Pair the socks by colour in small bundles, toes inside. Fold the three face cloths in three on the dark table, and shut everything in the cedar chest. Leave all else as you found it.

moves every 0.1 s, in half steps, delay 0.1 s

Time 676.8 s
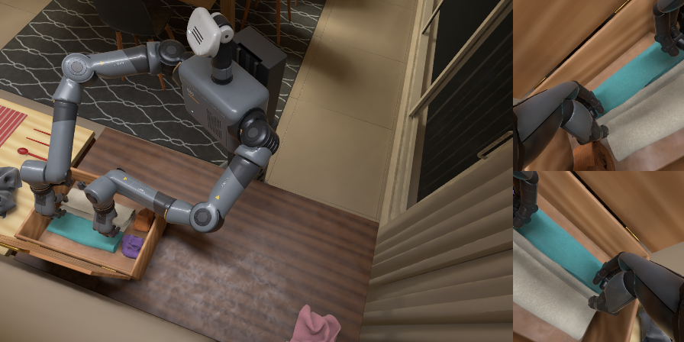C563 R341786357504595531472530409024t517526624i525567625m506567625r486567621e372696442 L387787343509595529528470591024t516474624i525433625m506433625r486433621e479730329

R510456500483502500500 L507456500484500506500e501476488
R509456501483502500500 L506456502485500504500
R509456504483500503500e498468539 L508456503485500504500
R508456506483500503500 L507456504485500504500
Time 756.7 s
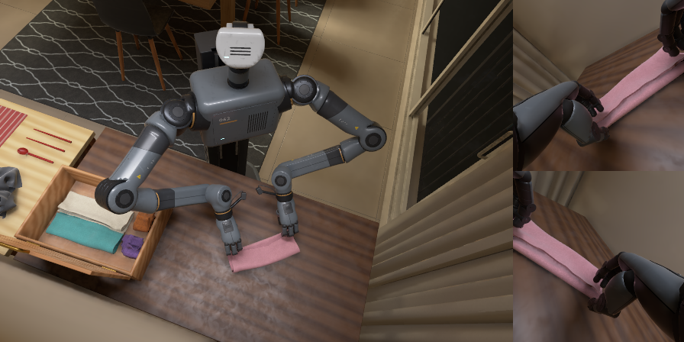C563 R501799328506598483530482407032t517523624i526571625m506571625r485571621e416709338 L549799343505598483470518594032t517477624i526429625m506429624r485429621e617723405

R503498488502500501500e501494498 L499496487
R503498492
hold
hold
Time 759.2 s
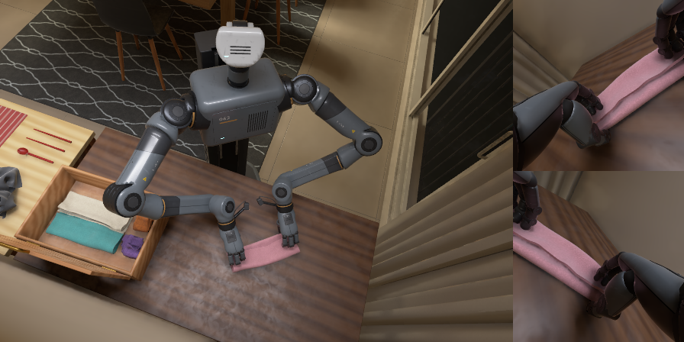C563 R503807322505599485530484406042t516517624i526575625m506575625r485574621e421713336 L550807336505599484470517594038t517479623i526425625m506425624r485426621e614726402

R501506496t502524494i499487497m500493498r500496500 L502504494t503472491i499517496m500509498r500504500
R499504497498500499500t503524492i499484497m500491499r500496500 Lt502479493i499514497m500509499r500504500
R499504497i499487497m500491499r500495500 L501502498t501489496m500507499r500505500
R499504497t501509497r500495500 L501504498498500499500t501492498i499510498r500505500
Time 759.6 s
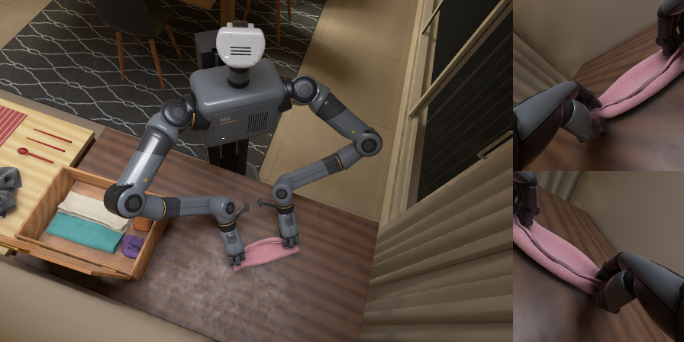C563 R504808321506598483530482406006t518543618i525563623m506567623r486568621e421713336 L550808335505598483470517594008t518459619i525435623m506432623r485431621e614726401

R499504497500500500500t501507498i499491498m500494499r500495500 L502504497t500493498m500505499r500505500
R501506496t501505499r500496500 L502506497t500495499i499508499m500504500r500504500
R499506494499500502500t501507498i499490498m500495499r500496500 L502504497t500492498i499509498m500505500r500504500
Rr500497500 L502504497500500500500t501489496i499511497m500505499
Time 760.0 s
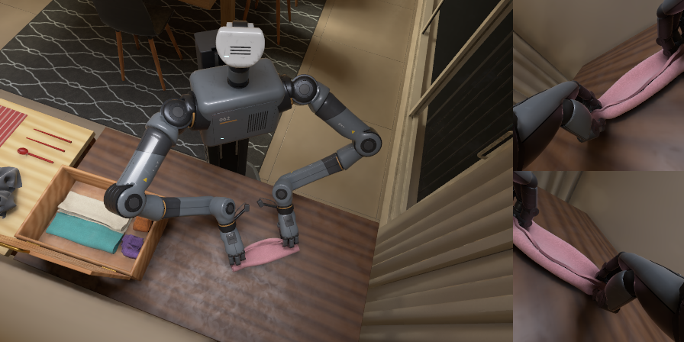C563 R504808320506598483530482407004t518542619i525562623m506563623r486562621e421713336 L550808334505598482470519593008t518460620i525437624m506435623r486436621e614727401

R499506494498502499500t501510497i499489497m500495499r500497500 L503506495498500499500t501484494i499513496m500507498r500503500
R500506493t502514495i499487496m500494499 Lt502482493i499514495m500507498
R500506493498500499500t502516493i499486495m500493498r500498500 L503506495t502481492i499515495m500507498r500502500
R500508493497500501500t502518492i499484494m500492498r500498500 L502506494498500499500t502480491i499516494m500508498r500502500
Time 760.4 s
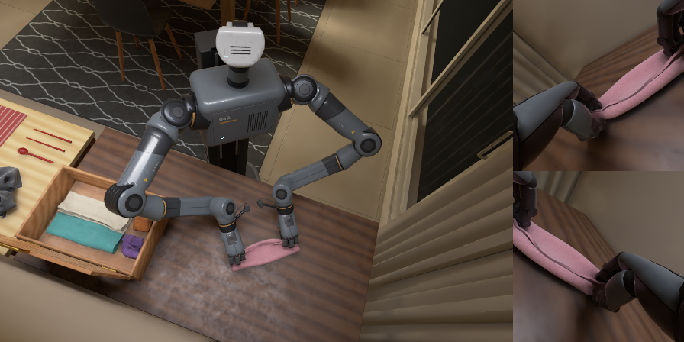C563 R504808319507598481530480407003t518542620i525561624m506561623r486559621e421714336 L551808334506598481470520593005t518459620i525437624m506437623r486439621e614727401

R500508493497500501500t502519492r500498500 L502508494497500498500t502480490i499517494r500502500
R500508493497500501500i499483494 L503508495496500499500t502479490m500509497r500502500
R499508494496500499500t503520491m500492497r500498500 L503506495i499518494
R498508496498500499500m500491497 L503508495500500500500
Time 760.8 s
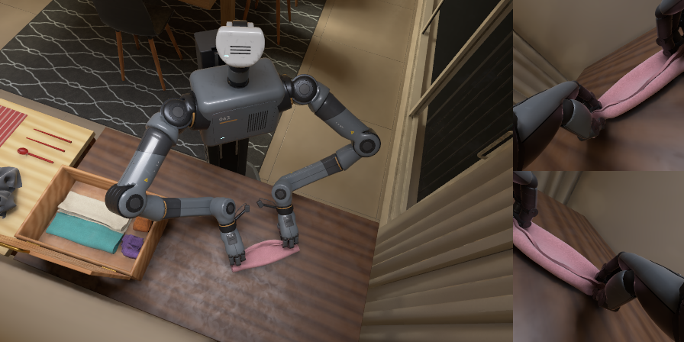C563 R504808318507597478530476408002t518543620i525561624m506561624r487557621e422715336 L551808333507597478470523593005t519459620i525438624m506438624r486442621e614728401

Ri499482493r500498500 Lr500501500
Lt502478490m500509497
Rt503521490m500491496 Lr500501500
Li499518493
Lr500501500
Ri498481493 Li498519493
R499506497m500490496r500499500 L503504499t502477489
R499502494 L504500498
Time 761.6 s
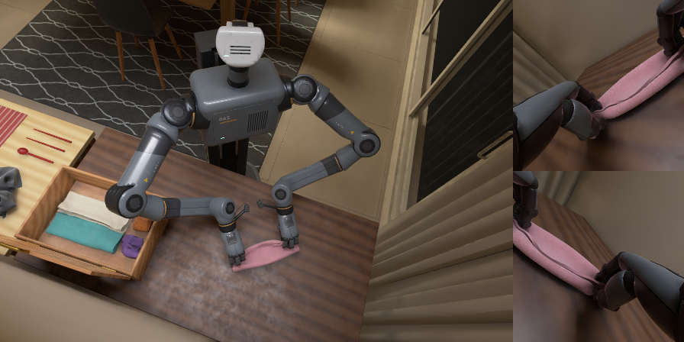C563 R504808318508597477530476408002t518543620i525561625m506560624r487555621e421715336 L551808333507597477470524592004t518459621i525438625m506438624r487443621e614728401

R499496494503500502500 L502494497503500499500m500510496
R501488496505500503500t503522490r500499500 L502488497504500501500
R501480496m500490496 L503480495504500501500r500501500
R501474496504500501500 L502474497504500501500
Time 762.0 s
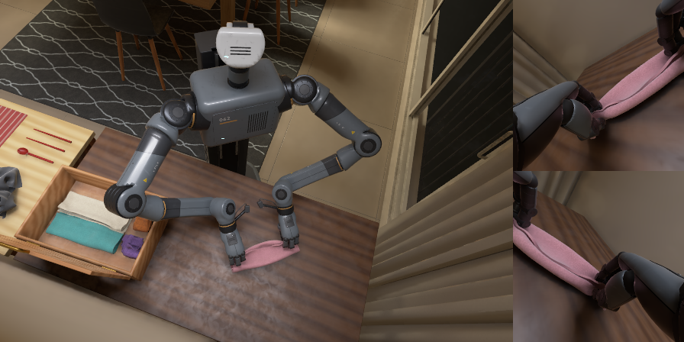C563 R505806318507598479530478407002t518542620i525560625m506560624r487555621e421713336 L551806332507598479470522593004t518459621i525438625m506439624r487443621e614727401

R499474497504500501500i498480492r500499500e496476499 L501474498503500502500
R500476500504500501500t503522489e498476499 L501478498503500502500e505478496
R501482498503500502500m500489496 L501482498504500501500e503480495
R501488498t503523489 L501488498
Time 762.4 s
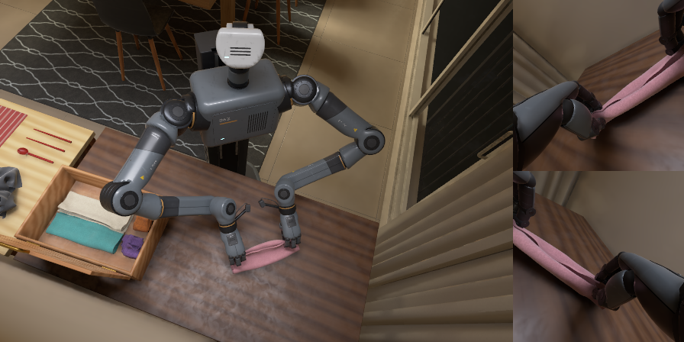C563 R505800317506598483530482406001t518542621i525560625m506560625r487554621e420708336 L551800332505598482470519593004t518459621i525438625m506439624r487444621e616722401

R500494500502500501500 L500494500
Rm500489495r500499500 L498496499
hold
Ri498480492
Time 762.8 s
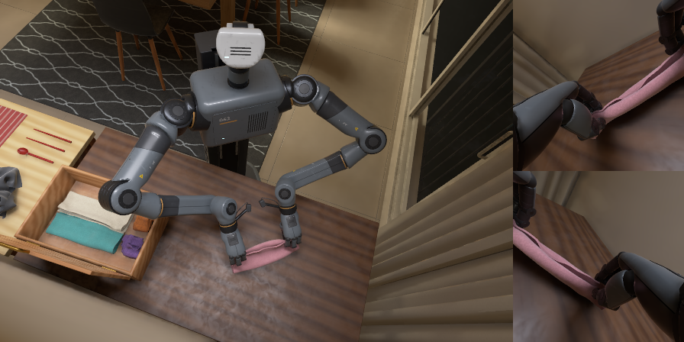C563 R505799317505599484530483406001t518542621i525560625m506560625r487553621e419707336 L551799332506598483470518594004t518459621i525438625m506439624r487444621e616722401

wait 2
R499492497t503524488 L501494498
R501484496 L501484498502500501500
R503472492502498501500 L502472497
R504462491 L502462497502498501500
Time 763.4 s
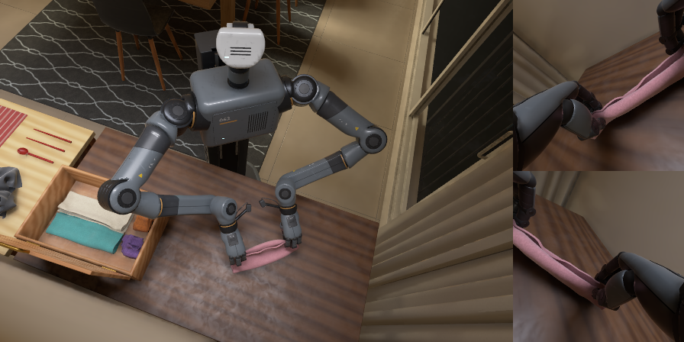C563 R505797316505599484530483406001t518542621i525560625m506560625r487553621e418705336 L552797331505599484469517594004t518459621i525438625m506439624r487444621e616720401

R505454489503498499500 L502454497504496501500
R503450488504496501500e488458507 L502450494504496501500e505468496
R503448485504494501500e489454509 L500450493504496501500r500501499e503466495
R501448484503494502500 L497448493503496499500e502470494
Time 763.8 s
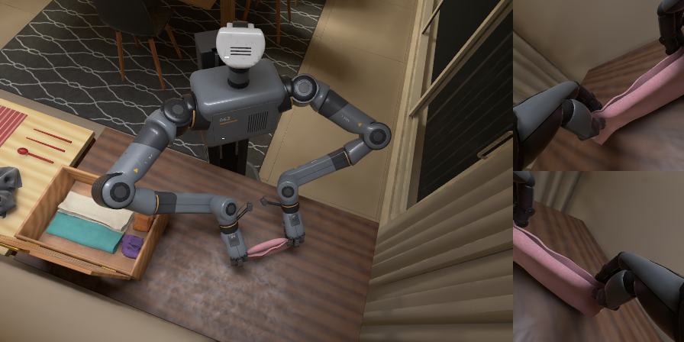C563 R506788314505599486533485407001t518542621i525560625m506560625r487553621e416699337 L552788330505599486467515593004t518459621i525438625m506439624r487444621e617715401

R500448483503496502500 L497448493503494499500e502472494
R501446484504494501500m500489495 L497448493503494502500t503476489e499476494
R501446481504492501500 L494448494503494502500e497472491
R499448480503492502500 L494448494504492501500
